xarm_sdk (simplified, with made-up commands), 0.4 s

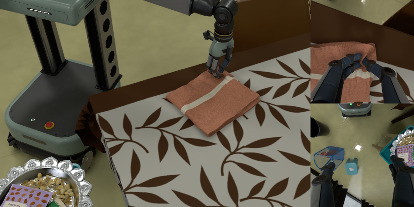R 665 72 993, 0 0 -100, 0 100 0, 126, tips 0 -75 146, 12 74 147, -12 74 147. L 107 836 781, 0 0 -100, -86 52 0, 0, tips 0 7 145, 12 -9 146, -12 -9 147. Camera 1093 1054 1673, -62 -30 -72, -39 92 -4
right.set_servo_cartesian([665.4, 71.7, 992.9, -179.9, 0.0, -180.0])
right.set_gripper_position(850)
right.move_thumb(0.0, -74.9, 145.6)
right.move_index(11.5, 73.6, 146.7)
right.move_middle(-11.5, 73.6, 146.7)
left.set_servo_cartesian([107.0, 836.1, 780.6, 180.0, -0.1, -121.2])
left.set_gripper_position(0)
left.move_thumb(0.0, 7.0, 145.5)
left.move_index(11.5, -8.9, 146.4)
left.move_middle(-11.5, -9.3, 147.1)

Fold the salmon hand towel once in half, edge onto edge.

right.set_servo_cartesian([665.4, 71.8, 992.8, -180.0, 0.0, -180.0])
left.set_servo_cartesian([107.0, 836.1, 780.5, 179.9, -0.2, -121.2])
left.set_gripper_position(235)
left.move_thumb(0.0, 26.3, 144.8)
left.move_index(11.5, -25.2, 146.3)
left.move_middle(-11.5, -25.5, 146.6)
